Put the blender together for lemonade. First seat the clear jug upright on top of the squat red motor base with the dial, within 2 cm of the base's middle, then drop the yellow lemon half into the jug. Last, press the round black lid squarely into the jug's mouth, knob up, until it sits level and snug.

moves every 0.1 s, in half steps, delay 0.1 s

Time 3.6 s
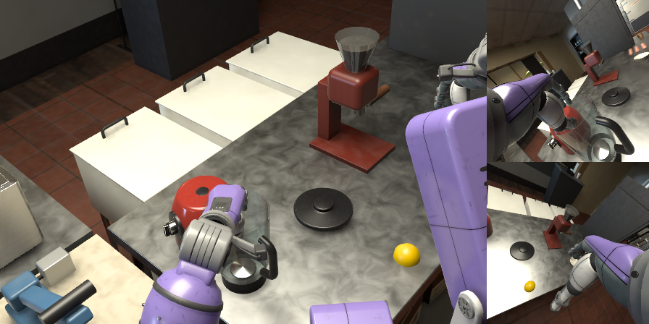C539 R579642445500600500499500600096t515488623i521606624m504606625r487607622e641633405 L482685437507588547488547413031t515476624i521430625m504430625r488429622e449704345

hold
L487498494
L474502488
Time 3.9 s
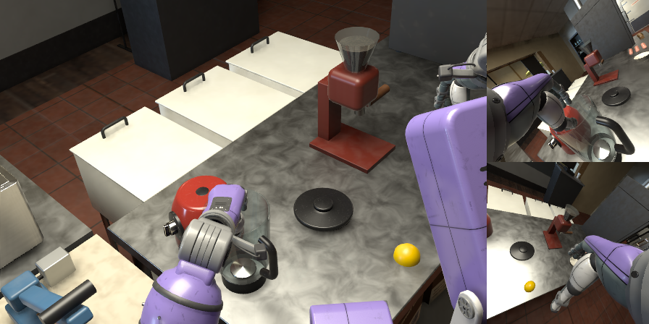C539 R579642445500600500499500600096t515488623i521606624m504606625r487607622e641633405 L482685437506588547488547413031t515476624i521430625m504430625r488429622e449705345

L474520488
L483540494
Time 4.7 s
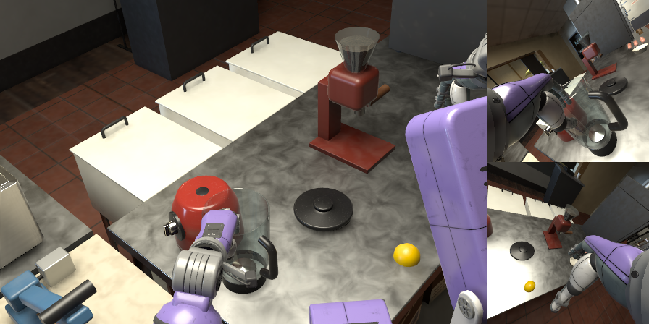C539 R579642445500600500499500600096t515488623i521606624m504606625r487607622e641633405 L477699435506588547488547413031t515476624i521430625m504430625r488429622e457718338

hold
hold
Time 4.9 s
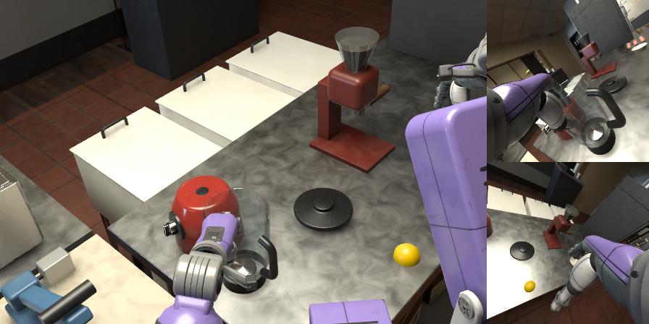C539 R579642445500600500499500600096t515488623i521606624m504606625r487607622e641633405 L477700435506588547488547413031t515476624i521430625m504430625r488429622e457719337

Lt500495500i500504500m500505500r500505500
hold
Lt500495500i500504500m500505500r500505500
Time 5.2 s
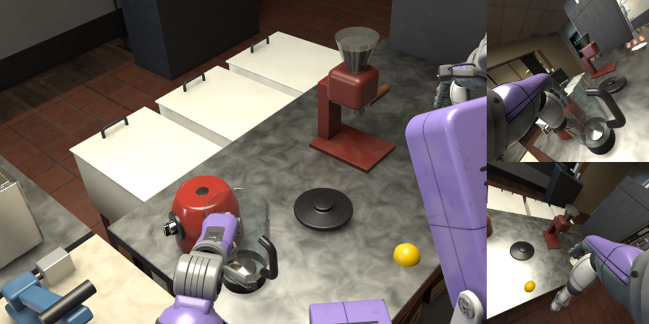C539 R579642445500600500499500600096t515488623i521606624m504606625r487607622e641633405 L477700435506588547488547413026t515474625i521432625m504433625r488432622e457719337

Lt500495500i500504500m500505500r500505500
Lt500496500i500504500m500505500r500505500
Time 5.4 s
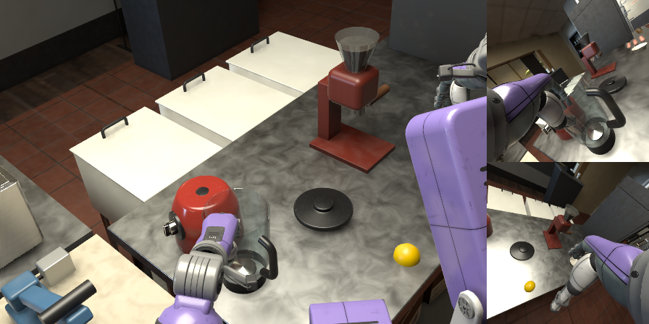C539 R579642445500600500499500600096t515488623i521606624m504606625r487607622e641633405 L477700435506588547488547413021t515471625i521435625m504435625r488435622e457719338

Lt500496500i500504500m500505500r500505500
Lt500495500i500505500m500505500r500505500
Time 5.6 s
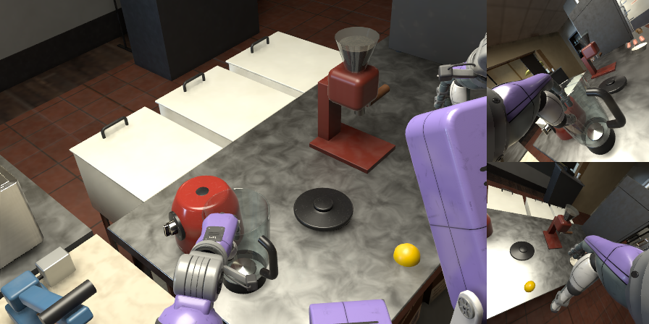C539 R579642445500600500499500600096t515488623i521606624m504606625r487607622e641633405 L477700435506588547488547413015t515468625i521437625m504439625r488438622e457719338

Lt500499500i500505500m500505500r500505500
Lt500501500i500505500m500505500r500505500
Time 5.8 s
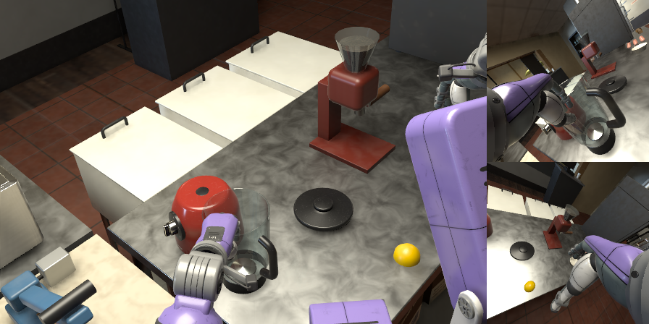C539 R579642445500600500499500600096t515488623i521606624m504606625r487607622e641633405 L477700435506588547488547413011t515467625i521440625m504442625r488441622e457719338

Li500505500m500505500r500500499
Li500505500m500505500r500500499
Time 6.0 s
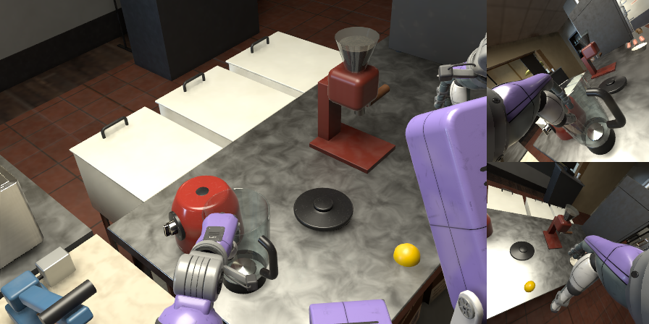C539 R579642445500600500499500600096t515488623i521606624m504606625r487607622e641633405 L477700435506588547488547413009t515468625i521443625m504445625r487442622e457719338

Li500505500
Lt500491498i500503499m500501499
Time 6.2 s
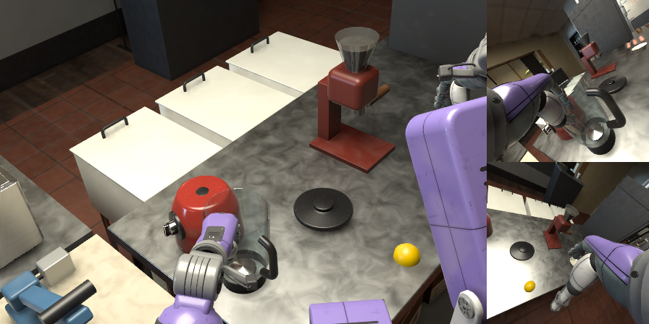C539 R579642445500600500499500600096t515488623i521606624m504606625r487607622e641633405 L477700435506588547488547413006t515468625i521446626m504448626r487441622e457719338

Lt501482494i499507496m500503497r500502499
Lt502474490i499511494m500505496r501504499
